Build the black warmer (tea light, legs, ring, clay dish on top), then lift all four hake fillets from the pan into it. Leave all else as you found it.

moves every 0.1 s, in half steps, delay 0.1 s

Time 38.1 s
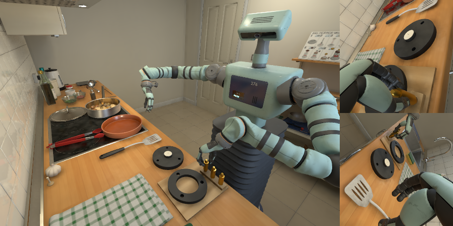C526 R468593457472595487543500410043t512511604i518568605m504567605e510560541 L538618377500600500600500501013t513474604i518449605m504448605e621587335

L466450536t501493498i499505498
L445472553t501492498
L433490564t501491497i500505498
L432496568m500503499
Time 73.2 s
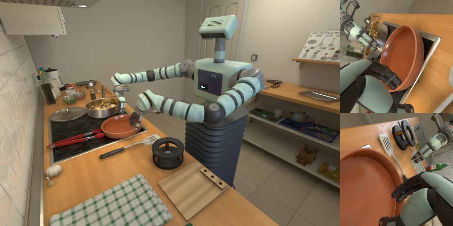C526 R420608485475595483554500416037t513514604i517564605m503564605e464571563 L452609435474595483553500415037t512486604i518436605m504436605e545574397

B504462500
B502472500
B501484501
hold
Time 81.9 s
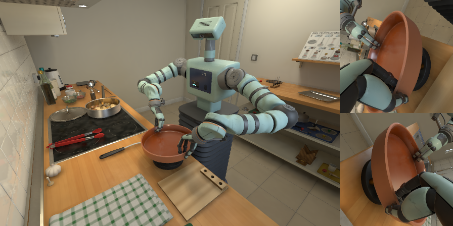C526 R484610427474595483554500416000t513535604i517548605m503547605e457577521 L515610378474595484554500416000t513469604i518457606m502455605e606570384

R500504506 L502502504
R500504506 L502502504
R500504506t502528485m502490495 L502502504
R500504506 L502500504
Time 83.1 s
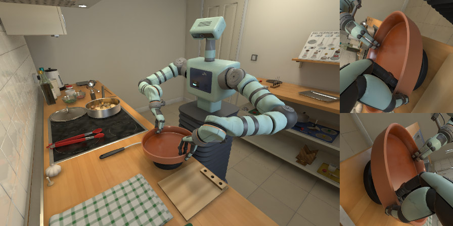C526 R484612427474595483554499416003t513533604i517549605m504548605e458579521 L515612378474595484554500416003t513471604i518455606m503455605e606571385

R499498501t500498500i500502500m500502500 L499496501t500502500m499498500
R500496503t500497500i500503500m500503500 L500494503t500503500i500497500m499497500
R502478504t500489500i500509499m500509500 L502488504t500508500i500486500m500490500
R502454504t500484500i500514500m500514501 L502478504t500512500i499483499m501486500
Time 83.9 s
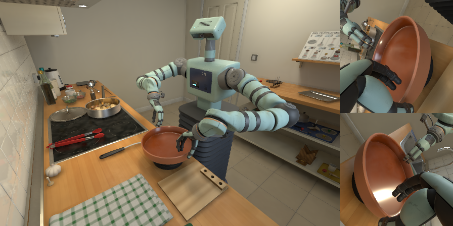C526 R483599428480596482549494413044t513512604i517568605m503568605e455572522 L515605378474595483554500416038t513486604i518435605m503436605e606568384

R485486526488520471500 L484454518500492500500
R486494525488520471500e497538543 L473462527500486500500
R486496525488520471500 L469474534500482500500
R486494525488520471500 L468484536500482503500
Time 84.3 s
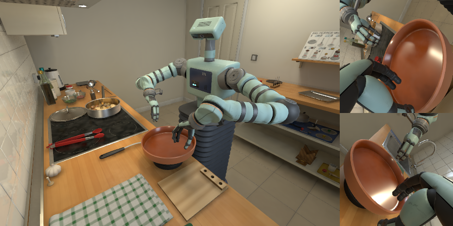C526 R480596433497597476533478408046t513510604i517568605m503569605e453577531 L511597382476595481561500420040t513487604i518434605m503435605e605564383

R486494525488520471500 L465488536500482503500
R487496526488520471500 L465490536500482500500
R487496526488520471500 L465490536500480500500
R485496526490520472500 L467490537500480500500
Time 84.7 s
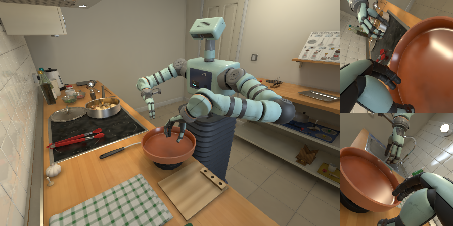C526 R477595438514593466512465407046t513510604i517568605m503569605e453584541 L503595389479595478571500430040t513487604i518434605m503435605e600563382

R487496526488520471500 L467490537500482500500
R487496526488520471500 L467490535499482501500
R487496526488520471500 L467490535499480501500
R487496526490520472500 L465490536500480500500
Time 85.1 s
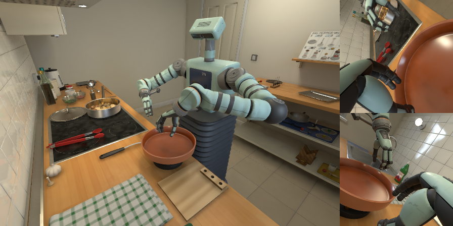C526 R475595443528585456489457410046t513510604i517568605m503569605e456591551 L496594396482595475581500441040t513487604i518434605m503435605e593563381

R487496526490520472500 L467492535500482500500
R490498526488520471500 L468492536500482500500
R490498526488520471500 L468490536501482501500
R490496526488520471500 L467490535500480503500
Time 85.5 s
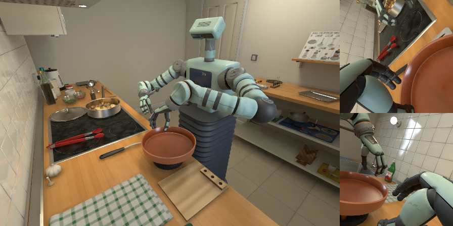C526 R472594448538574444466455418046t513510604i517568605m503569605e460598560 L488592403486595473589499453040t513487604i518434605m503435605e584562382

R489496525488520471500e541542526 L467492535499480501500
R490496523488520471500e544542523 L468490533500482500500
R489498525490520472500 L471490530500484500500
R492500525490520472500 L475494528500486500500
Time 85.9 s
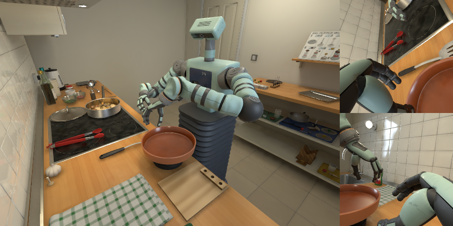C526 R469593453543559432444459428046t513510604i517568605m503569605e468606566 L481591410490595471594500467040t513487604i518434605m503435605e573562383

R493498523490520475500 L480494522500488500500
R494496519492516479500 L484494518499490501500
R496496510494510486500 L492494512499494501500
R502498504 L499496504
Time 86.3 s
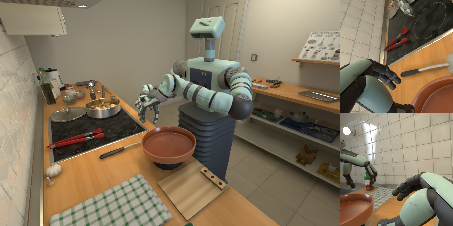C526 R467593457543547423428466439046t513510604i517568605m503569605e477613570 L476590415492595470597500475040t513487604i518434605m503435605e565561386

hold
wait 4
R503496500
hold
R503498500
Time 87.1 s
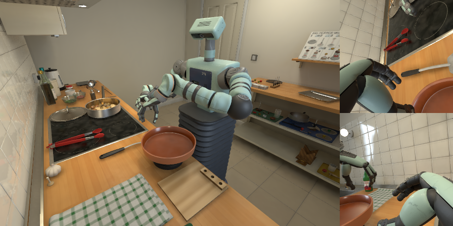C526 R467593457543546422428466440046t513510604i517568605m503569605e479614570 L476590415492595470597500475040t513487604i518434605m503435605e565561386

R503498500
hold
B500499500
B501495498
B503487496
B505478493
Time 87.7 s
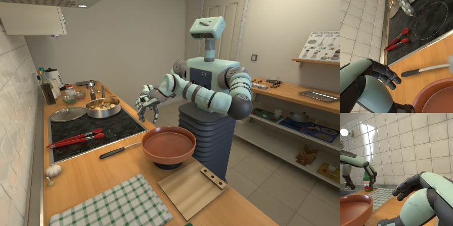C526 R467593457543546422428466440046t513510604i517568605m503569605e478614571 L476590415492595470597500475040t513487604i518434605m503435605e564561386

B506470490
B507462488
B509455486
L500496506 B510448483
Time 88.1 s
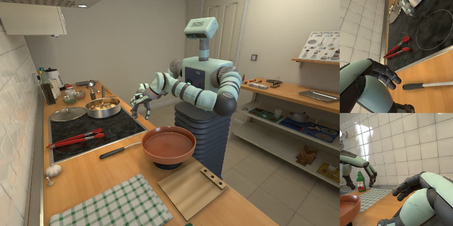C526 R456593469541546421426466442046t513510604i517568605m503569605e471614582 L463590426491595470596500472040t513487604i518434605m503435605e550561395

B511443481
B512439480
B513436479
B513433479
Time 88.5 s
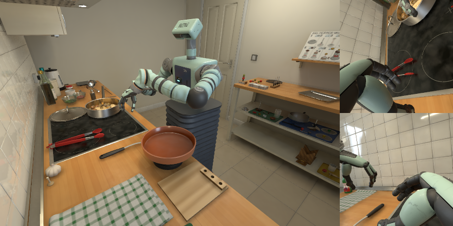C526 R436593492536546419423466446046t513510604i517568605m503569605e457614604 L441590450490595471594500467040t513487604i518434605m503435605e526561414

B513432479
B513433478
B512434478
B512436479
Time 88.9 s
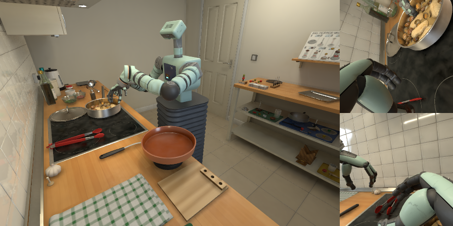C526 R413593522531546417419466452046t513510604i517568605m503569605e441614632 L415590480488595471592500461040t513487604i518434605m503435605e498561437

B512440481
B511444482
B509450484
B508457486
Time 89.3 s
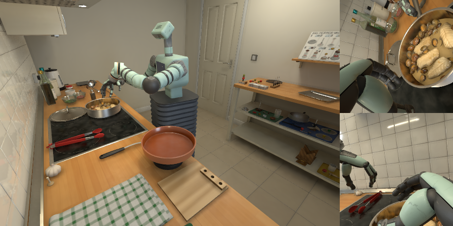C526 R394593551526545415417466457046t513510604i517568605m503569605e429614659 L394590508486595472589500455040t513487604i518434605m503435605e475561461

B507464488
B506471491
B504480494
B503489496
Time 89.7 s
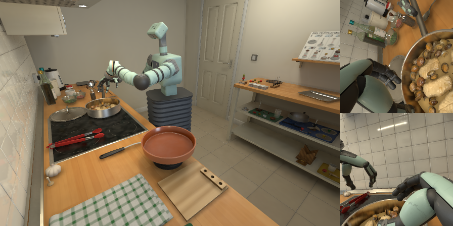C526 R384593569523545414415466460046t513510604i517568605m503569605e423614675 L382590526485595472588500452040t513487604i518434605m503435605e461561476

hold
hold
hold
hold
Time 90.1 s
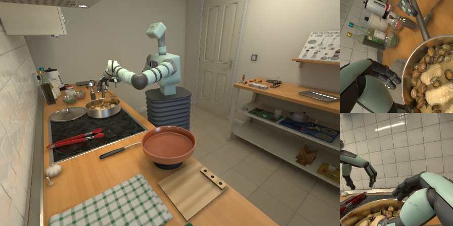C526 R382593572522546414415466460046t513510604i517568605m503569605e422614678 L379590529485595473587500451040t513487604i518434605m503435605e458561478

hold
hold
hold
hold
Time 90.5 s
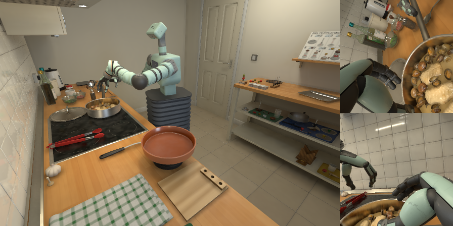C526 R382593572522546414415466460046t513510604i517568605m503569605e422614678 L380590529485595473587500451040t513487604i518434605m503435605e458561478

hold
R504506502496504495500 L495516497500506500500t500504500i500496500m501495500
R503514504490510488500 L485538495500512500500t500505500i500495500m501494500
R502522505489514483500 L475556492503518499500
